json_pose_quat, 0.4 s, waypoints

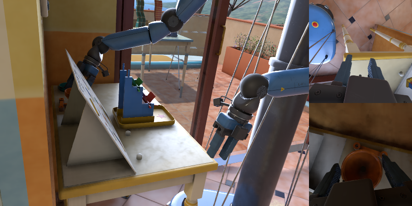R 666 -349 73, 53 25 -81, 43 -90 0, 94. L 305 179 52, 29 -4 -96, 96 -3 29, 38. Base. Camera 757 700 471, -37 -84 -39, -93 36 9
{"right": {"position": [0.666, -0.349, 0.073], "rotation": [0.068, -0.927, -0.212, -0.301], "gripper": 0.094}, "left": {"position": [0.305, 0.179, 0.052], "rotation": [0.118, 0.712, 0.686, 0.090], "gripper": 0.038}, "base": [0.000, 0.000, 0.000]}

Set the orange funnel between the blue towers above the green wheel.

{"right": {"position": [0.667, -0.348, 0.073], "rotation": [0.065, -0.929, -0.205, -0.301], "gripper": 0.077}, "left": {"position": [0.305, 0.180, 0.052], "rotation": [0.122, 0.713, 0.685, 0.087]}}
